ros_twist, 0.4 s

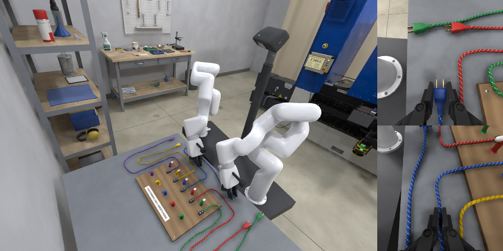R 292 38 29, -2 62 -79, 100 3 0, 6. L 240 306 38, -4 53 -85, 100 7 0, 23. Camera 770 697 858, -41 -72 -56, -89 45 8

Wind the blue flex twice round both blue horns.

right_twist: {linear: {x: 0.006, y: -0.008, z: 0.006}, angular: {x: 0.00, y: 0.00, z: -0.06}}
right_gripper: {position: 0.000}
left_twist: {linear: {x: 0.042, y: 0.029, z: 0.208}, angular: {x: 0.04, y: -0.01, z: -0.41}}
left_gripper: {position: 0.000}
